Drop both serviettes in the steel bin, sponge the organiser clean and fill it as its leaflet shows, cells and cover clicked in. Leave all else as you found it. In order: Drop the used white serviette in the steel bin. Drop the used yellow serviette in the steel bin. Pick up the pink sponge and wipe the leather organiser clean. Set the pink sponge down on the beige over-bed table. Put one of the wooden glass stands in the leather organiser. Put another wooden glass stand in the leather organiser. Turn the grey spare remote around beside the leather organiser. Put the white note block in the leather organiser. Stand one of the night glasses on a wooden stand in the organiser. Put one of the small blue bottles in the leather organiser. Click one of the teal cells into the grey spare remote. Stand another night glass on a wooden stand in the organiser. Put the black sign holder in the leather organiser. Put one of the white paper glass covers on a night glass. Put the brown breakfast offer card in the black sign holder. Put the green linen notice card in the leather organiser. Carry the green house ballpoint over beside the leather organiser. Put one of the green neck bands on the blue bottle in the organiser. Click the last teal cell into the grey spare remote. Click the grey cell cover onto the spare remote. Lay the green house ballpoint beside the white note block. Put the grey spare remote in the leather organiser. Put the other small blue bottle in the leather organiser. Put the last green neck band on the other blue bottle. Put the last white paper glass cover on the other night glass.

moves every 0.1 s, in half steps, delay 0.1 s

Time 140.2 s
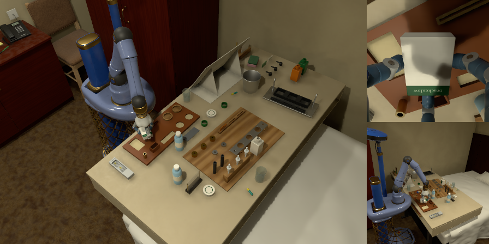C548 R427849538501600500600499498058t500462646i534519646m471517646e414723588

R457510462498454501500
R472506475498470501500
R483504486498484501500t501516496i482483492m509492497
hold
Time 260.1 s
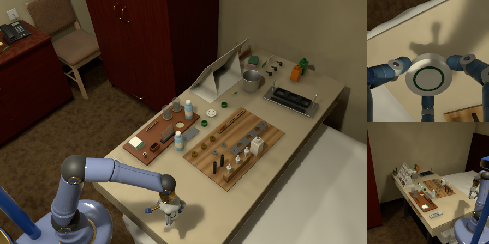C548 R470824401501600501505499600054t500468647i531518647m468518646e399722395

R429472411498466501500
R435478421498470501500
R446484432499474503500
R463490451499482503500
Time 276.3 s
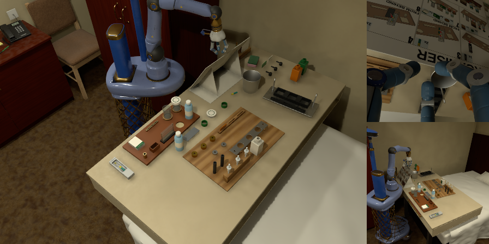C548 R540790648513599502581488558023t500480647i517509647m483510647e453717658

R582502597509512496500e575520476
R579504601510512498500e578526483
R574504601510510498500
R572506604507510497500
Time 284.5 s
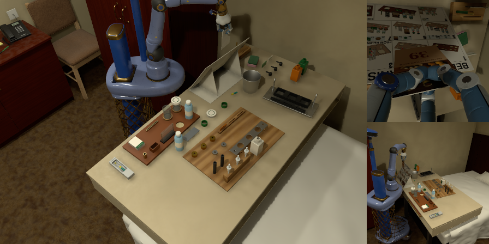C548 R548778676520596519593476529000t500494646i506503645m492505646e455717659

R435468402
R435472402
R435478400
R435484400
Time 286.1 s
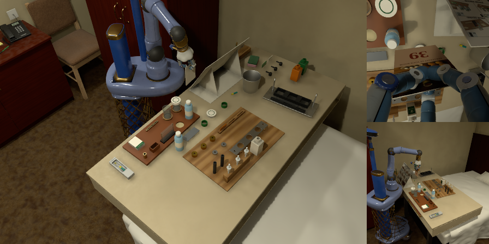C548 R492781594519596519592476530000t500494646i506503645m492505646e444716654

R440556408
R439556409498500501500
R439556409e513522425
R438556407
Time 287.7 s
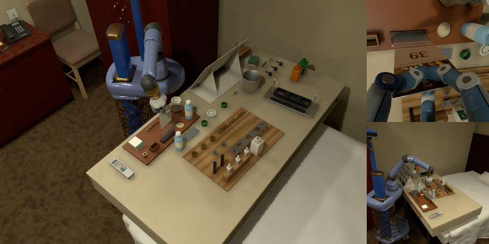C548 R457811544519597518592476531000t500494646i506503645m492505646e449732612

R502500499
hold
R502500499
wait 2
R500510500498502501500
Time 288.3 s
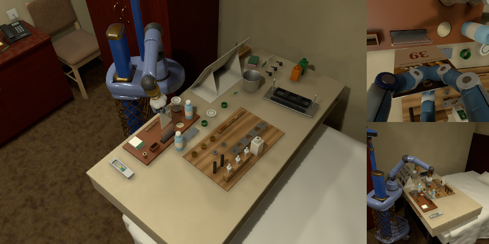C548 R458811544519597518592476531000t500494646i506503645m492505646e449732612

R499520503497506499500
R499524503497506499500
R496524502497506499500
R500518500498504501500
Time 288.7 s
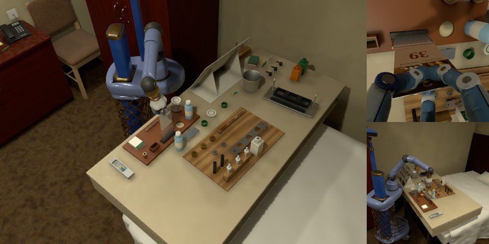C548 R458815544520597516593476529000t500494646i506503645m492505646e449732613

R500510500
R500504500
hold
hold
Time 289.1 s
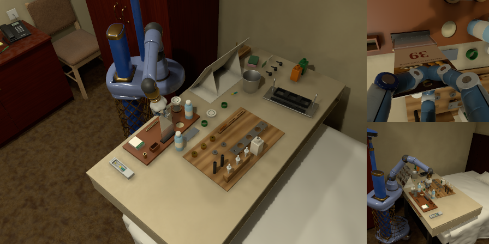C548 R457817544520597515593477528000t500494646i506503645m492505646e449732612

hold
R500500500
R500502500
R501506502
R501508502
R500508500
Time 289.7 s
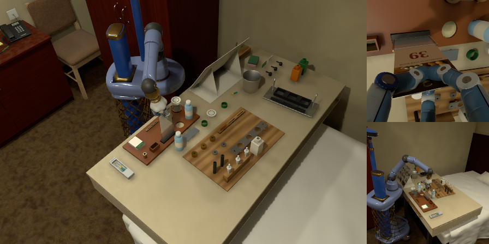C548 R457818544520597515593477528000t500494646i506503645m492505646e449732612

R500510500
R500508500
hold
hold
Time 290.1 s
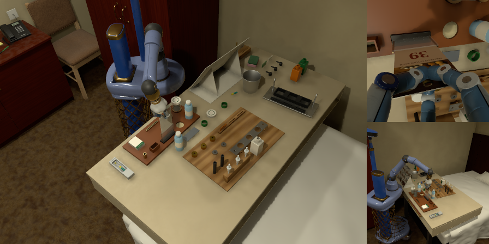C548 R457820544520597515593477528000t500494646i506503645m492505646e450733612

hold
R500510500
R500522500
R500530500499500498500
R500534500
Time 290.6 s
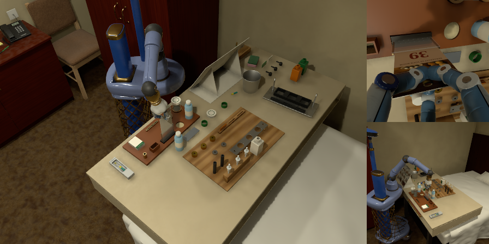C548 R457823544520597515593477528000t500494646i506503645m492505646e450733611

R500536500
R500534500
R500534500
R500532500
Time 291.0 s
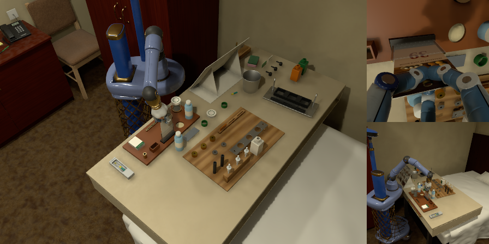C548 R458831544520597515593476528000t500494646i506503645m492505646e450735609

R500522500
R500514500
hold
R500502500
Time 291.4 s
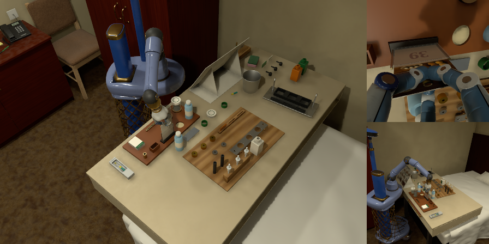C548 R457835544520597515593476528000t500494646i506503645m492505646e450736607

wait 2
Rt500506497i492496496m508495495
Rt500500499i499500500m501500500
Rt500499500i501500500m499500500
Rt500499500i501501500m499501500
Rt500498500i502501500m499501500
Rt500497499i502502499m498501499
Rt500491500i507505500m493504499
Ri507505500m493503499
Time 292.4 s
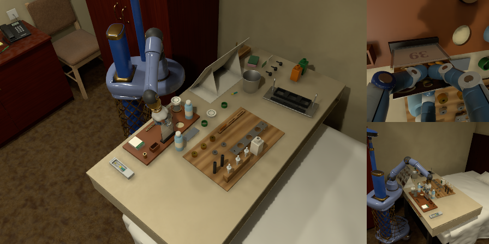C548 R457835544520597515593476528005t500490646i508504646m490507647e450737607

Rt500494501i506504501m495502500
hold
Rt500499500
hold
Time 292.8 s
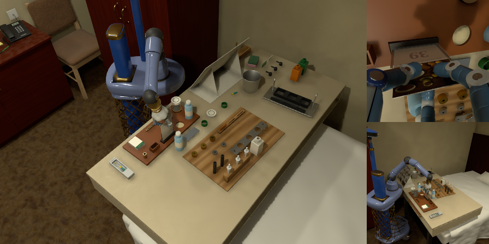C548 R457835544520597515593476528020t500482647i515509646m484509646e450737607

hold
R500494500
R500488500
R501476502
R502466504t500499500i502501500m499500500
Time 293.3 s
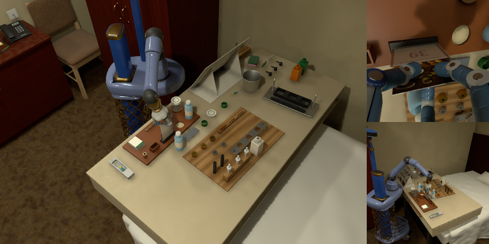C548 R457834544520597515593476528021t500482646i515509646m484509646e450736607

R509460516
R520456531t500499500
R534456553
R545456572501500502500
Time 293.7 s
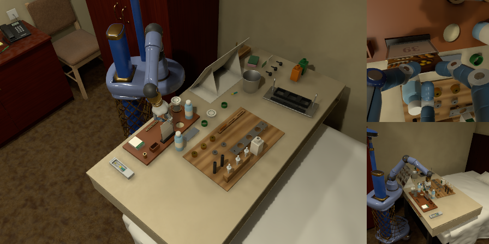C548 R460826548520597514593476528023t500481646i517510646m483509646e450732613

R553458586
R559460594
R561462600
R564460601
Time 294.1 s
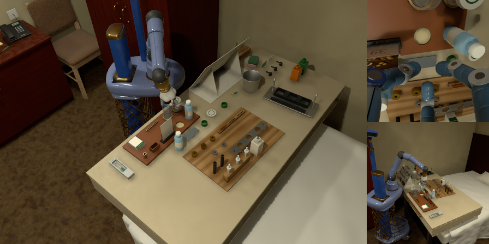C548 R470817565520597514593477527023t500481646i517510646m483510646e450723630

R564460601504500500500
R561460600
R561460600
R561460600503498501500
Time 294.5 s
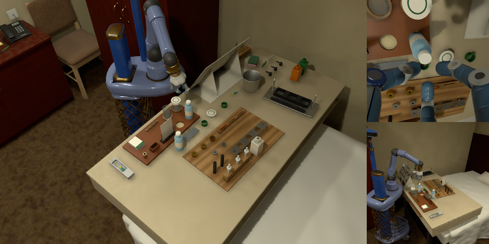C548 R484809586520597514593477527023t500481646i517510646m483510646e446717648

R563460599
R563462599
R562462602
R562466602
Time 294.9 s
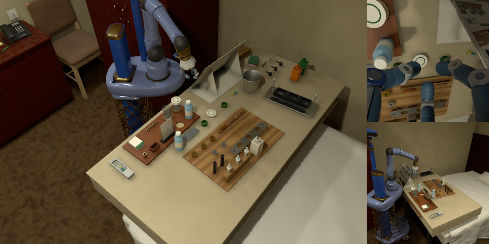C548 R498800607519597514593478528023t500481646i517510646m483510646e440716661

R564472601504500500500
R566480602
R567490604
R565498605502498499500
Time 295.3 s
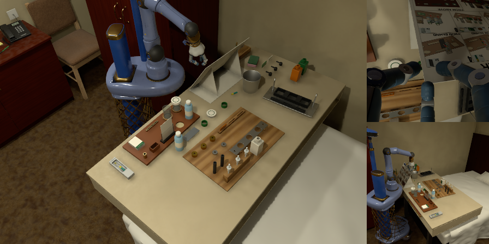C548 R511795629518597515594478527023t500481646i517510646m483510646e436716667

R563506605
R564514603
R565522605504500498500
R564526601
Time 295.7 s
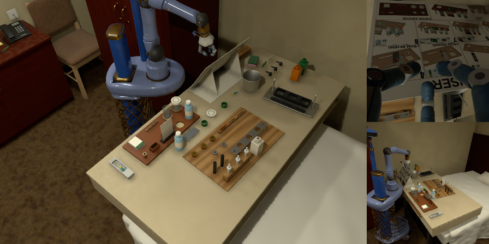C548 R525796651518597515593478528023t500481646i517510646m483510646e439716666

R564530601
R564534603502500499500
R564536601
R565536598504500498500
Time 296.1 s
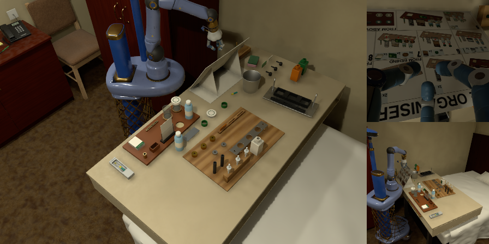C548 R538802673518597516594478528023t500481646i517510646m483510646e450716661

R564536601
R564538601
R564540601e598536501
R564542603
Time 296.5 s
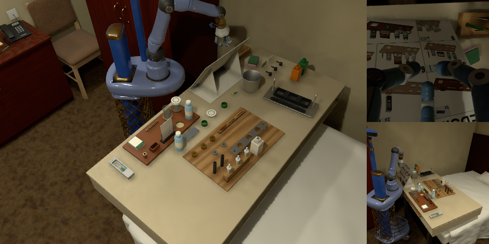C548 R552810693517597517594479528023t500481646i517510646m483510646e469721659

R564542601504500498500
R561542600
R563542599
R565544600
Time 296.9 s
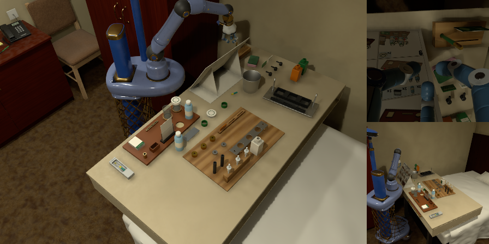C548 R565819715517597518594479528023t500481646i517510646m483510646e489731664

R563546599
R560548594502500499500
R553548582
R545544568
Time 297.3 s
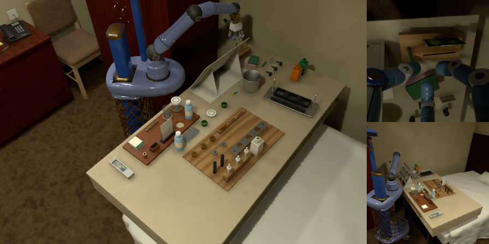C548 R578828736516597518594479528023t500481646i517510646m483510646e504747678

R531532550
R520522531
R511512515
hold
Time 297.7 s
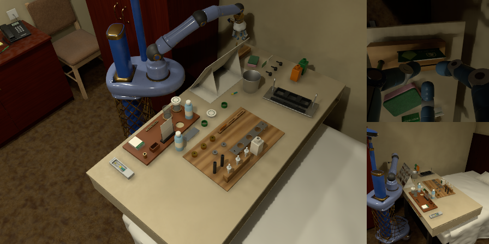C548 R585835747516597518594479528023t500481646i517510646m483510646e510761688

hold
hold
R502512499
R502524499502502499500
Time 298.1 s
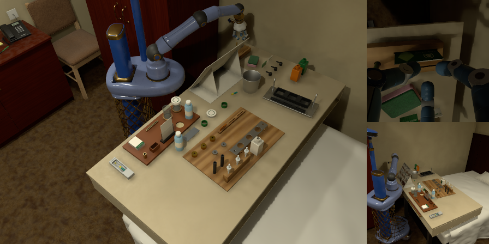C548 R586836747517597518593478528023t500481646i517510646m483510646e510761688

R502540499
R501552497502500499500
R500556500
R500550500
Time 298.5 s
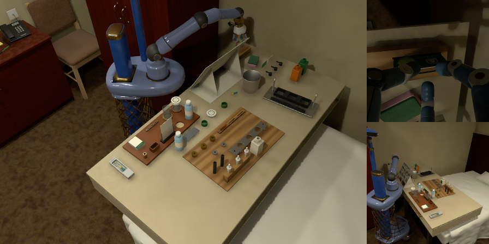C548 R586844747518597519594478527023t500481646i517510646m483510646e512763688

R498534501
R500520500
hold
hold
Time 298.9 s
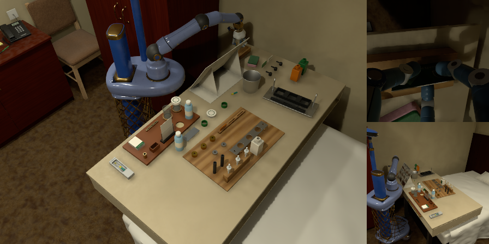C548 R586852747517596520593477528023t500481646i517510646m483510646e513767689

hold
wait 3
R497500499
hold
R498498501
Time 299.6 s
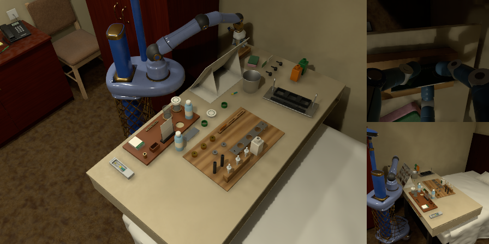C548 R586852747518596520593477528023t500481646i517510646m483510646e513766689

hold
hold
hold
Rt500505500i496498500m504498500
hold
